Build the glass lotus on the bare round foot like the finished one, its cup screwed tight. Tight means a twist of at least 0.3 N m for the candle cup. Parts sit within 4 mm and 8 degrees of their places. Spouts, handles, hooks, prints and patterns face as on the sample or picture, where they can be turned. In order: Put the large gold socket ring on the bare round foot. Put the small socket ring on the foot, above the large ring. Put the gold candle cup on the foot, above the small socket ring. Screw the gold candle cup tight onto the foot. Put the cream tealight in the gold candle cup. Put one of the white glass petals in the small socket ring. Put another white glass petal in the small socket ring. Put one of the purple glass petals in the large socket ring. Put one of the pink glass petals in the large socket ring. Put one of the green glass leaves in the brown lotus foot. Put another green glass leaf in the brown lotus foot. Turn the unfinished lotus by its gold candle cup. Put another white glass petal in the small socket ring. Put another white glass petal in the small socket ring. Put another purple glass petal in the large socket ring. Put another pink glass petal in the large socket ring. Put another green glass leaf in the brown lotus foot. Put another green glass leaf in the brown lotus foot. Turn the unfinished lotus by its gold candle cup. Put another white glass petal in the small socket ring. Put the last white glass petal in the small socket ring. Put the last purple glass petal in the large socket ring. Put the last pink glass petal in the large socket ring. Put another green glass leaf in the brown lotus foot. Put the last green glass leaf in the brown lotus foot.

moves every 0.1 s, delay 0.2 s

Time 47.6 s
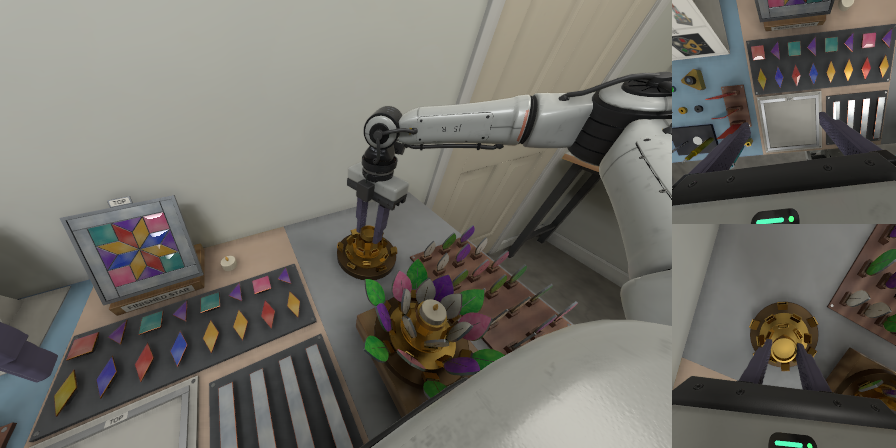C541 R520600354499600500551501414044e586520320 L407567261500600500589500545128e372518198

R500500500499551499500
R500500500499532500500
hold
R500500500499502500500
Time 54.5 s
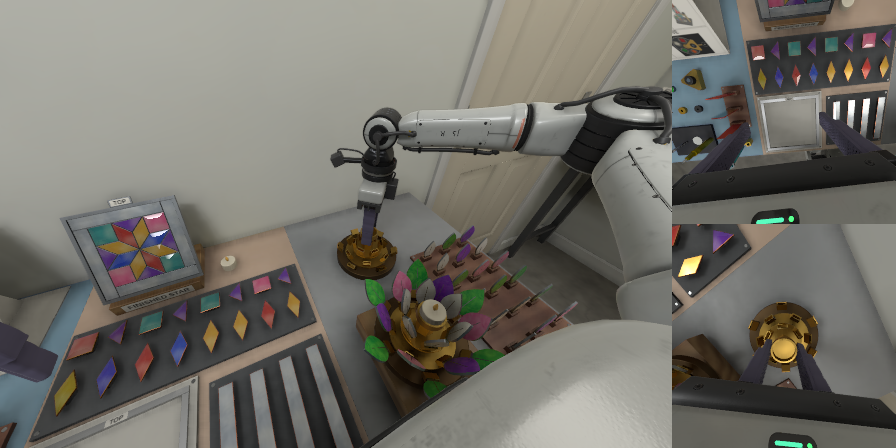C541 R520601354500600500550500587044e587524321 L407567261500600500589500545128e372518198

R500500500499551500500
R500500500499552500500e498496500
R500500500499552500500
R500500500500551500500
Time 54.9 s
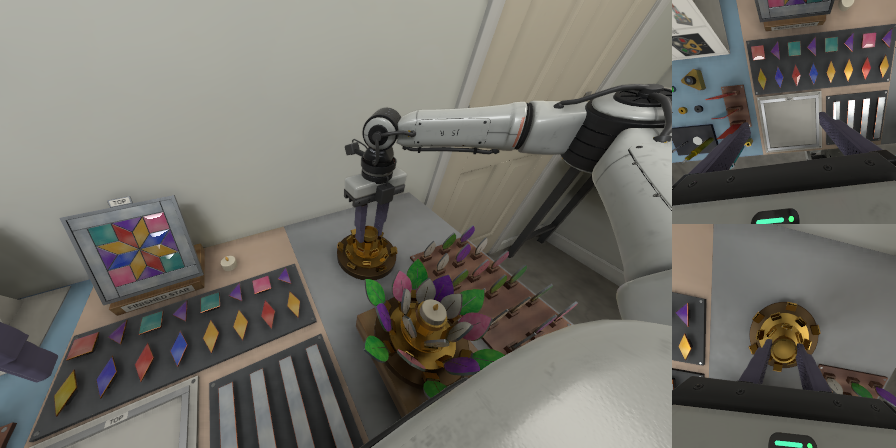C541 R520601354500600500596500527044e586523320 L407567261500600500589500545128e372518198

R500500500500551500500
R500500500500552500500e500495499
R500500500500552500500
R500500500500551500500
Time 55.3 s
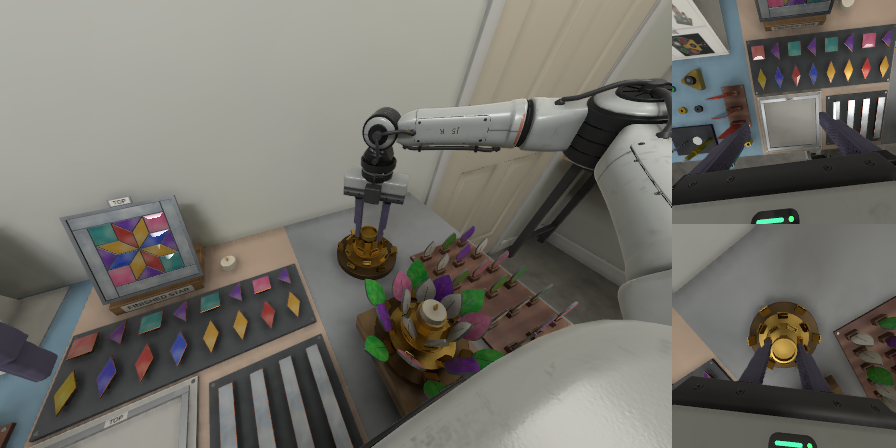C541 R520601354500600500588500452044e586522320 L407567261500600500589500545128e372518198

R500500500500551500500
R500500500500551500500e499495499
R500500500500551500500
R500500500500548500500
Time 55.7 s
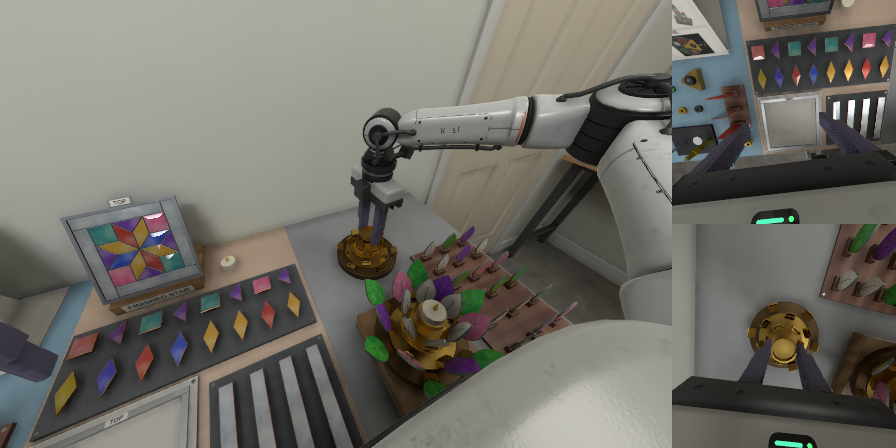C541 R520601354500600500530500405044e586520320 L407567261500600500589500545128e372518198

R500500500500530500500
R500500500500511500500
hold
hold
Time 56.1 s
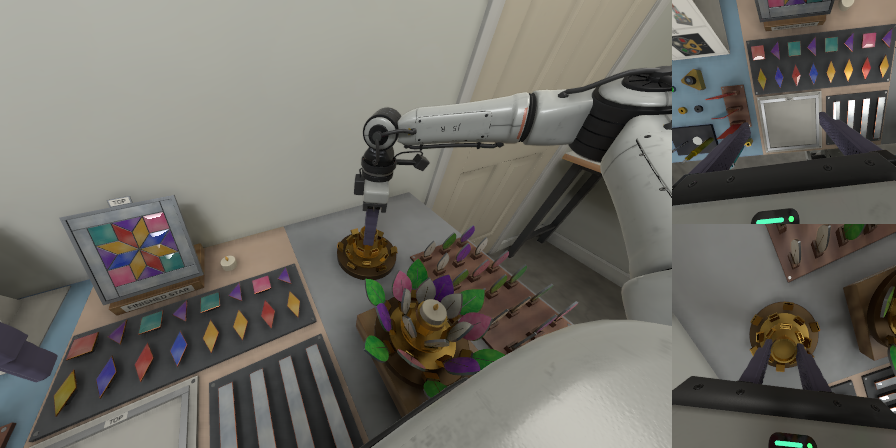C541 R520601354500600500484500401044e586519320 L407567261500600500589500545128e372518198

R500500500500500500510
R500500500500500500508
hold
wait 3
R500500500500496500500
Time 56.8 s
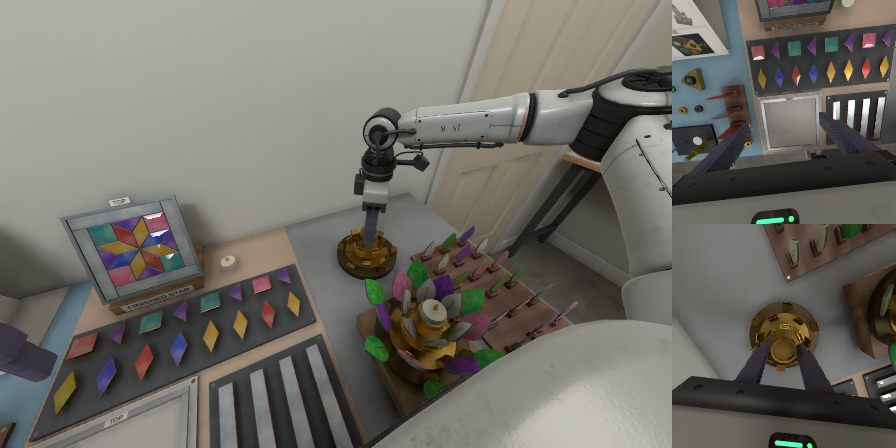C541 R520601354500600500484500401052e586519320 L407567261500600500589500545128e372518198

R500500500500477500500
R500500500500457500500
R500500500500447500500e499502501
R500500500500445500500
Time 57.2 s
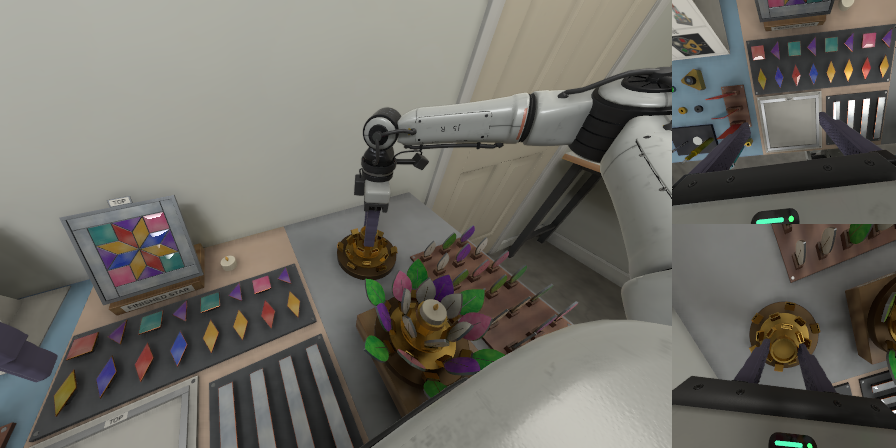C541 R520601354500600500508500400052e586520320 L407567261500600500589500545128e372518198

R500500500500445500500
R500500500500445500500
R500500500500445500500e500500500
R500500500500445500500
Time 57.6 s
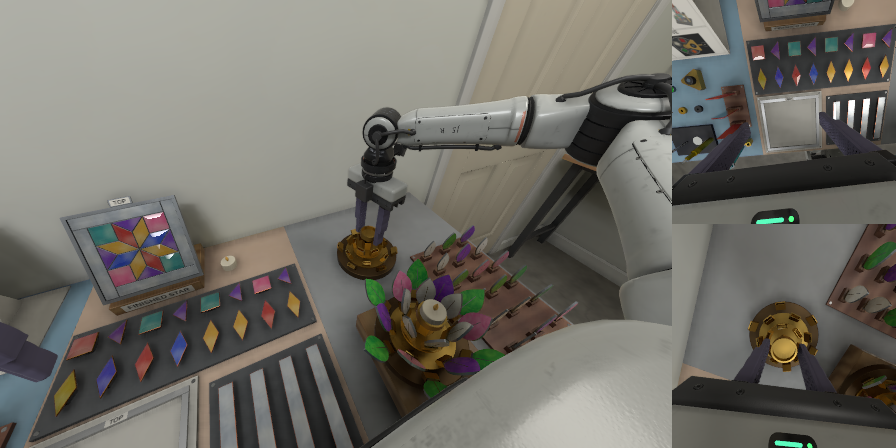C541 R520601354500600500584500446052e586522320 L407567261500600500589500545128e372518198

R500500500500445501500
R500500500500445501500
R500500500500445500500
R500500500500445500500e500501500
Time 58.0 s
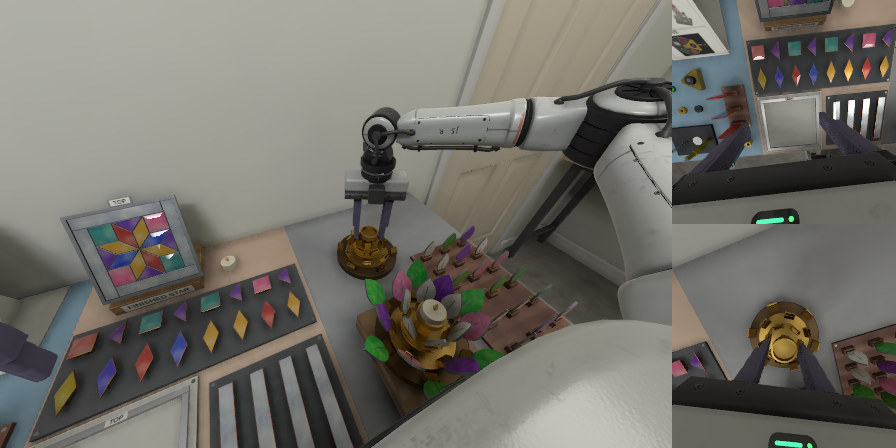C541 R520601354500600499599500515052e586523320 L407567261500600500589500545128e372518198

R500500500500445500500
R500500500500445501500
R500500500500445501500
R500500500500445500500e500499500
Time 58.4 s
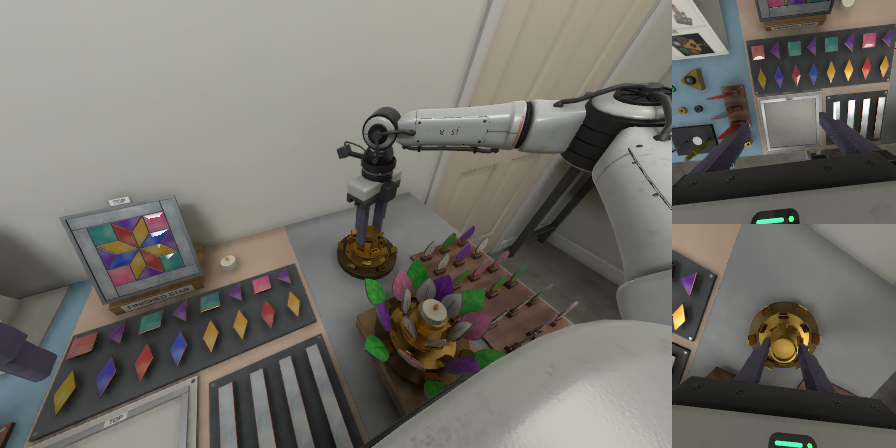C541 R520600354500600500556500583052e587524321 L407566261500600500589500545128e372518198

R500500500500445500500
R500500500500445500500
R501500500500445500500
R500500500500445500500
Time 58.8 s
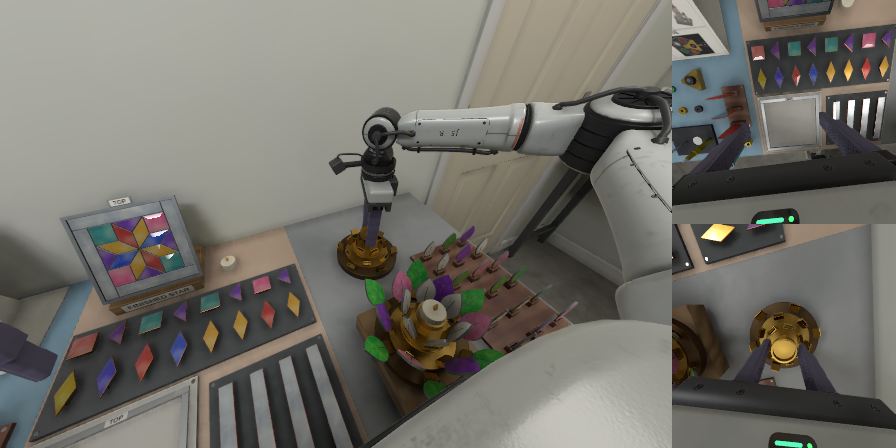C541 R520601354500600500477500597052e587525321 L407567261500600500589500545128e372518198

R500500500500445501500e500500500
R500500500500445501500
R500500500500445500500
R500500500500445500500
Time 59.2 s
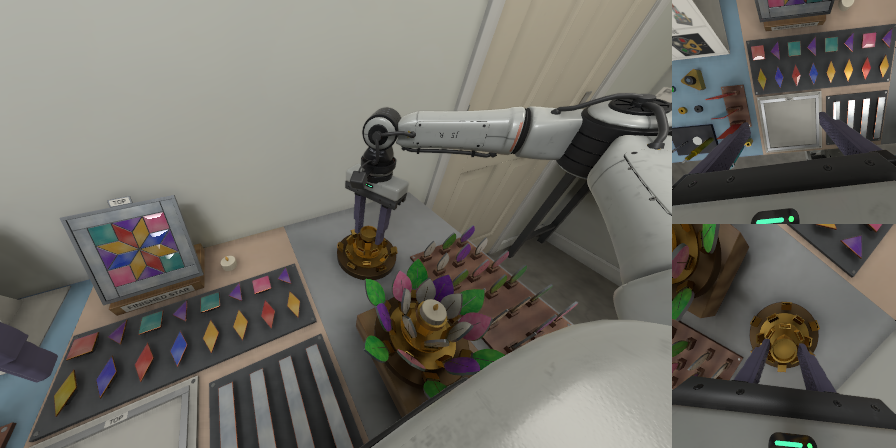C541 R520601354500600500413500549052e587526321 L407567261500600500589500545128e372518198

R499500500500445500500
R500500500500445500500e500500500
R500500500500445500500
R500500500500449500500
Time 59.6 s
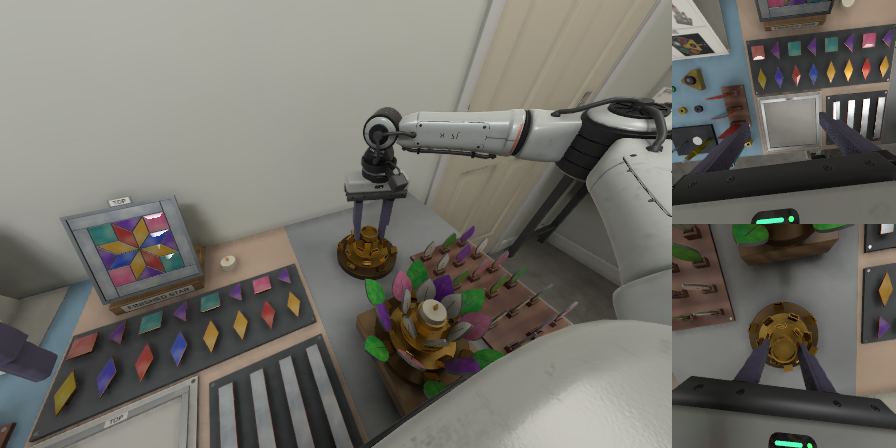C541 R520601354500600499405500469052e587527321 L407567261500600500589500545128e372518198

R500500500500468500500
hold
hold
R500500500500500500488
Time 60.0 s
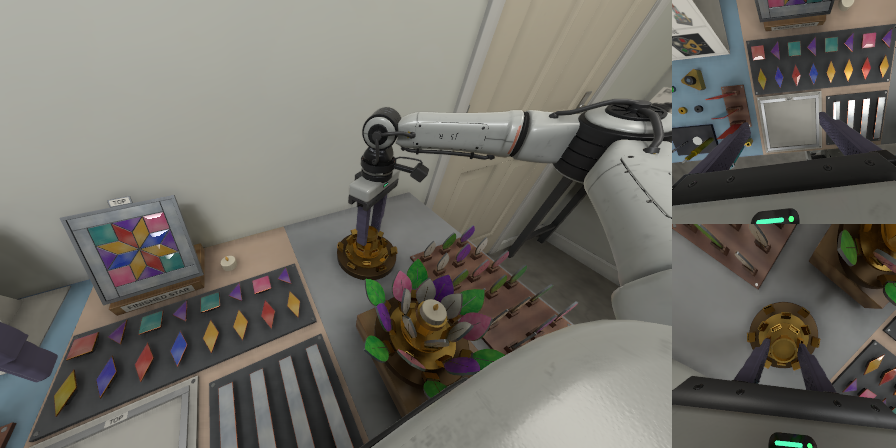C541 R520601354500600499439499421052e587528321 L407567261500600500589500545128e372518198

hold
hold
hold
R500500500500504500500
R500500500500522500500
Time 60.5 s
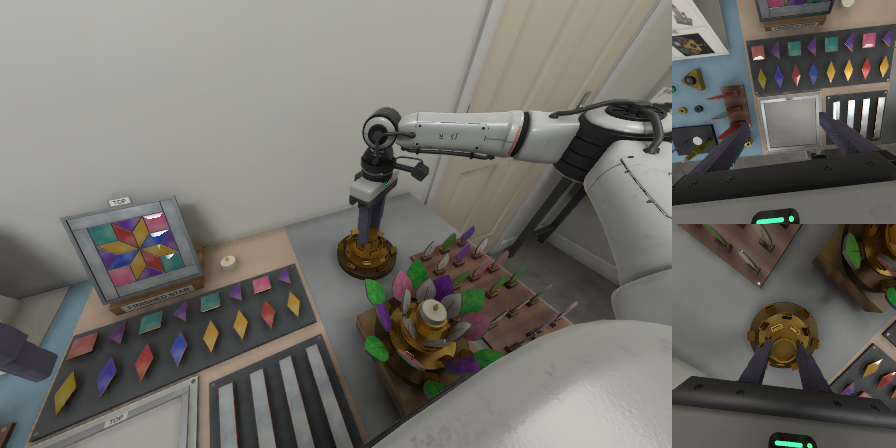C541 R520601354500600499439500421044e587528321 L407567261500600500589500545128e372518198

R500500500500541500494e501496499
R500500500500549500500
R500500500500551500500
R500500500500552500500
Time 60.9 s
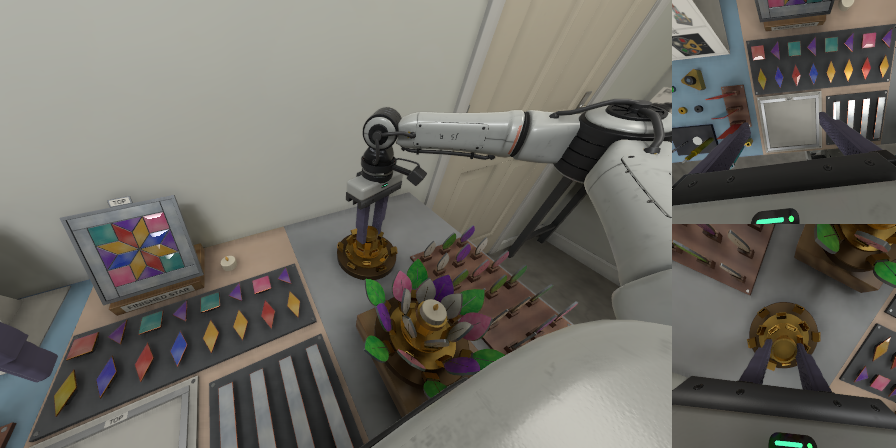C541 R520601354500600499412500452044e587527321 L407567261500600500589500545128e372518198

R500500500500551499500
R500500500500551499500e498495500
R500500500500552499500
R500500500500552499500
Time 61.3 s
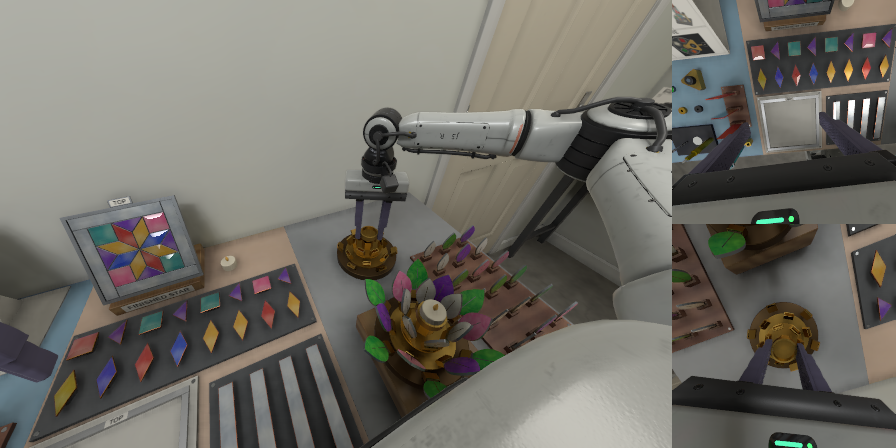C541 R520601354499600500403500526044e587526321 L407567261500600500589500545128e372518198

R500500500500551499500
R500500500499551499500e499497500
R500500500499551500500
R500500500499552500500
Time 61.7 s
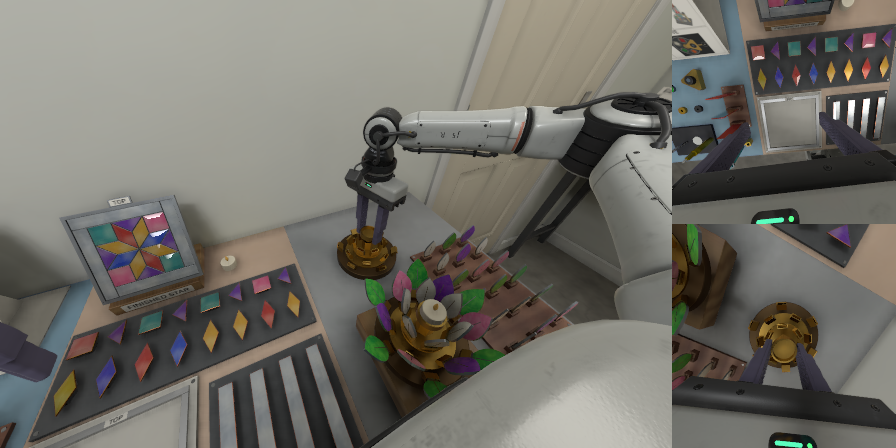C541 R520601354500600500449500586044e587525321 L407567261500600500589500545128e372518198

R500500500499552500500e498495500
R500500500499551500500
R500500500499551500500
R500500500499552500500
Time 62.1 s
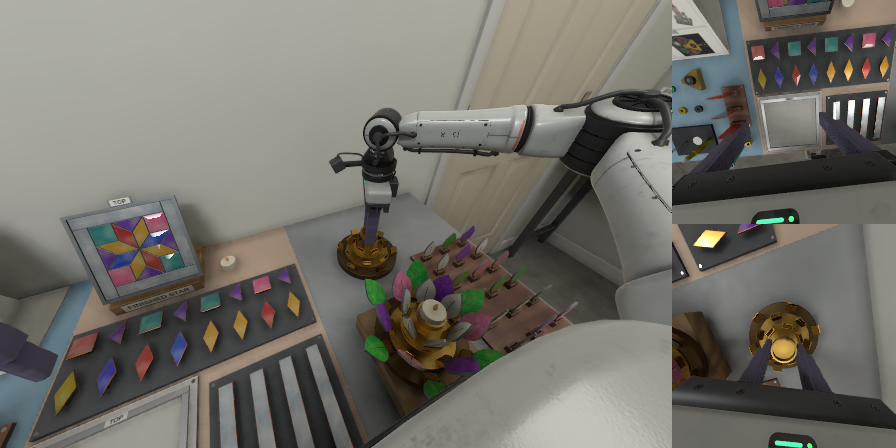C541 R520601354500600500524500597044e587524321 L407567261500600500589500545128e372518198

R500500500499552500500
R500500500499551500500
R500500500499551500500e500495499
R500500500499552500500
